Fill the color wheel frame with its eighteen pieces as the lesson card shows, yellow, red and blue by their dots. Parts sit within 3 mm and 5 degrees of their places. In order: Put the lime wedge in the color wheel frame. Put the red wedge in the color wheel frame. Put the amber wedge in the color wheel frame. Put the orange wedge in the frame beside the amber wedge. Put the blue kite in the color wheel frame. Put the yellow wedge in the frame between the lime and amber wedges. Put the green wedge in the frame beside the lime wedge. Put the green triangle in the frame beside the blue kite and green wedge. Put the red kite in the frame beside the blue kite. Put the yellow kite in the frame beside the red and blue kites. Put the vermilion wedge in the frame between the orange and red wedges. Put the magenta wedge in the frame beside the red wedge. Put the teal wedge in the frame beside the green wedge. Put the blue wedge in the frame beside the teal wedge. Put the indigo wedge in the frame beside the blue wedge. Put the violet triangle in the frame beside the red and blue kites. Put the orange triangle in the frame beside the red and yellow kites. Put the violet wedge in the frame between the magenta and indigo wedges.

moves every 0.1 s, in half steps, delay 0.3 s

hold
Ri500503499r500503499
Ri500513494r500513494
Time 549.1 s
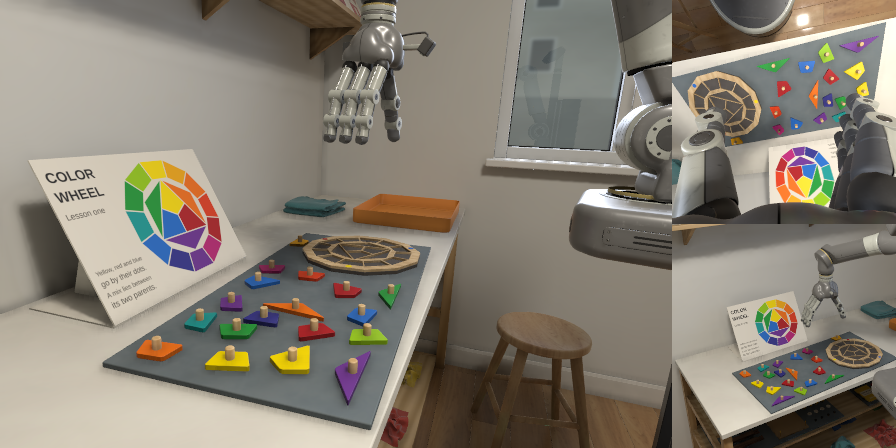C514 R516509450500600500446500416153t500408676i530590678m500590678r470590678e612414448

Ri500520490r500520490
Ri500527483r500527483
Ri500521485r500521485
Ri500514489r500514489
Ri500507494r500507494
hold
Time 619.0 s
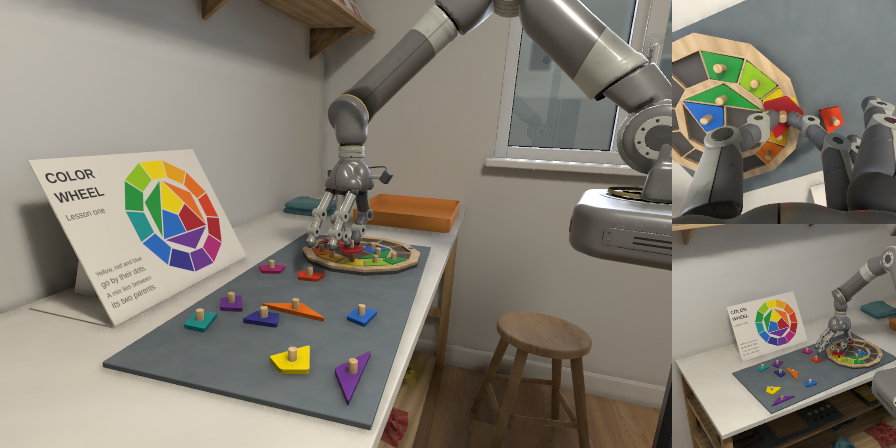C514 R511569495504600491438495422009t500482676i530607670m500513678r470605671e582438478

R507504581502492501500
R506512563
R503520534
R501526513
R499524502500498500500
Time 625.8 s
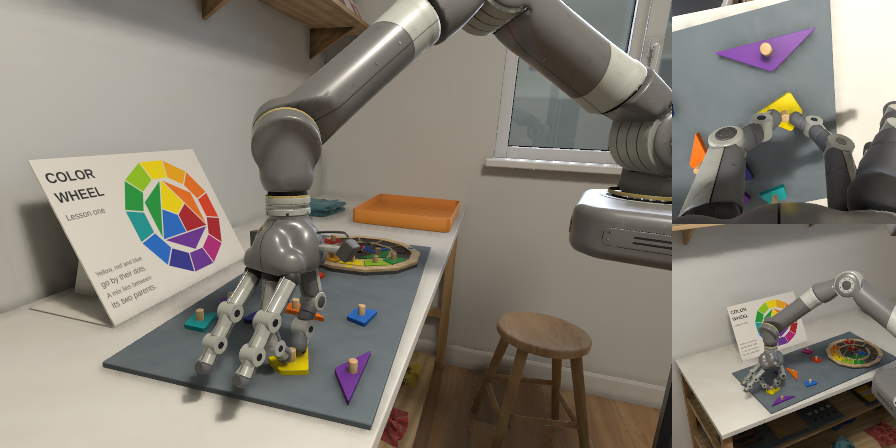C514 R488580389505600491446495416010t500485677i530625657m500517678r470625657e557455431

R502484501i500493506r500494505
R501468503500502500500i500492506r500494504
R503456512500508500500i500494504r500495504
R506454527500518500500i500498501r500495504
R511464550500534500500i500497502r500496503
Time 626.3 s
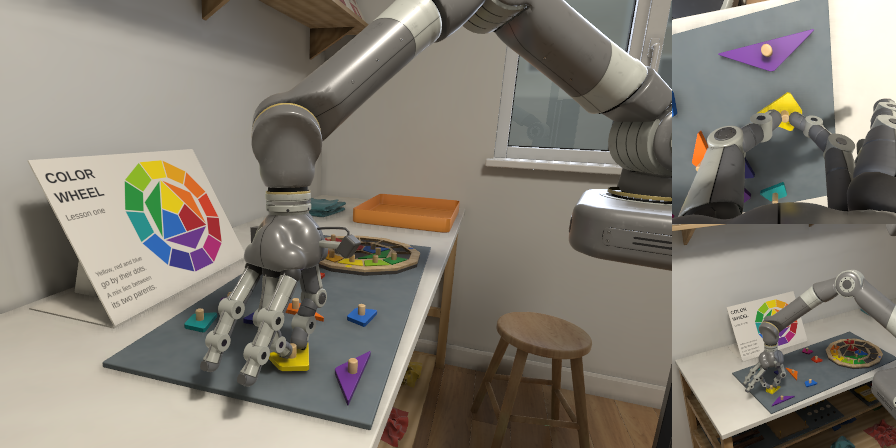C514 R488578389505600491446495416009t500485676i530617664m500517678r470617663e558454431

R519480573501550498500i500495503r500494504
R524494593501562498500r500494504e534458523
R524498602500568500500
R525498604500572500500i500498501r500497502
R527500605501572498500
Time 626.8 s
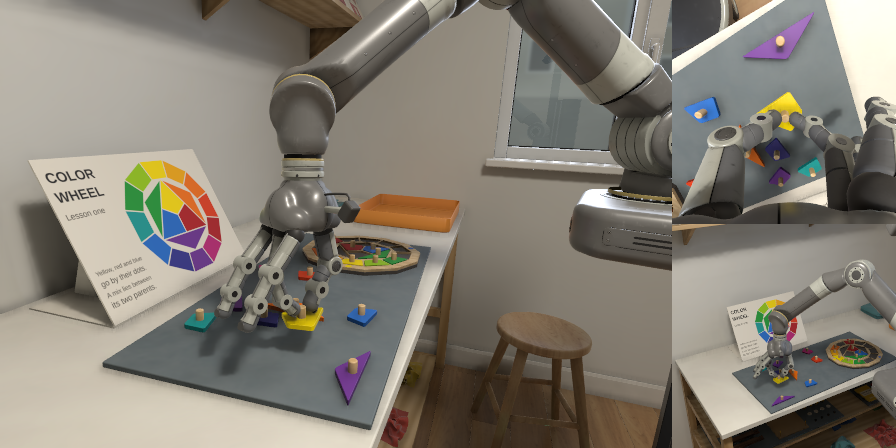C514 R491569402502600491422496438009t500485676i530608669m500517678r470609668e565445436

R527500605501570498500
R525500604500570500500
R527500605500572500500
R527500605500572500500
R526500602502570501500
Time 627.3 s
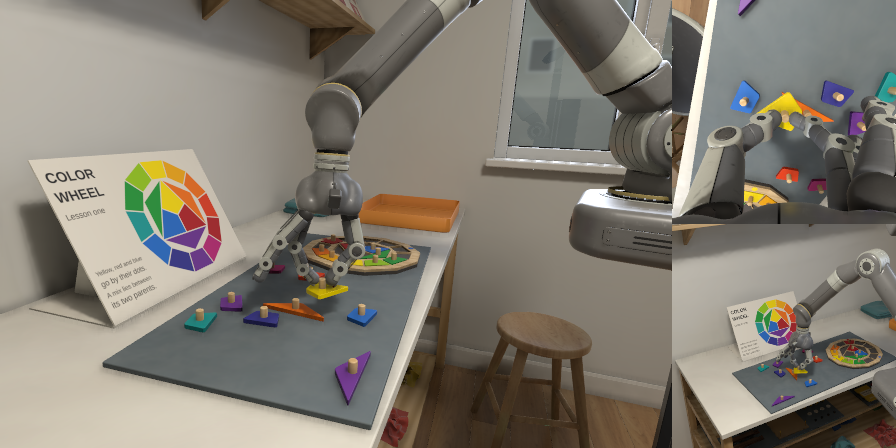C514 R498569432496600491400496503009t500485676i530606671m500517678r470605671e574435443

R525498604503570499500
R526498602501572498500
R526500602500572500500
R527500605502570501500
R525500604502570501500
